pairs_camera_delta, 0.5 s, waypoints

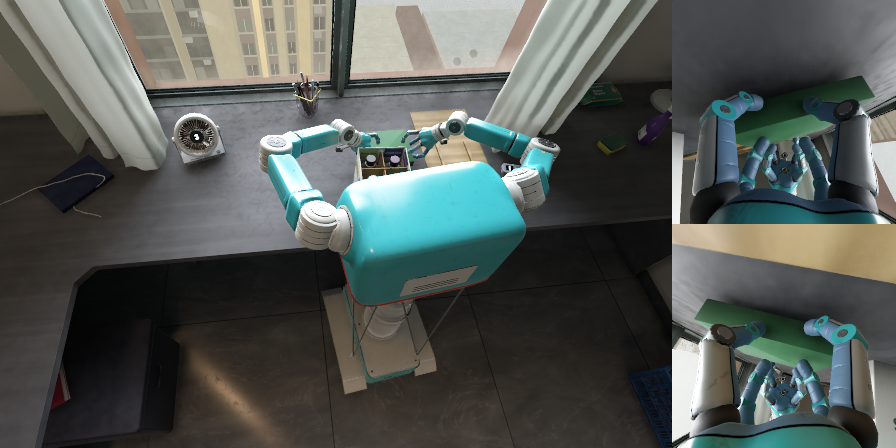R 284 -299 1482, -67 26 69, -43 62 -66, 53, tips 0 -35 123, 37 0 123, 0 31 122, -31 0 122. L 142 -286 1470, 57 15 81, -65 -52 55, 57, tips 0 36 123, 38 0 123, 0 -35 123, -35 0 123. Base. Camera 1930, 4 -50 -87

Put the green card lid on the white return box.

R: position x=-2 y=-29 z=-66 rotation rx=-0.1 ry=-0.8 rz=+0.3 grip=+2 thumb thumb_x=+0 thumb_y=+0 thumb_z=-1 index index_x=-2 index_y=+0 index_z=+0 middle middle_x=+0 middle_y=+2 middle_z=+1 ring ring_x=-2 ring_y=+0 ring_z=+1 | L: position x=+9 y=-30 z=-66 rotation rx=+0.2 ry=+0.8 rz=-0.4 grip=-24 thumb thumb_x=+0 thumb_y=-6 thumb_z=-1 index index_x=-10 index_y=+0 index_z=-2 middle middle_x=+0 middle_y=+9 middle_z=-2 ring ring_x=+9 ring_y=+0 ring_z=-2 | base forward=+0 left=+0 turn_left=+0.0
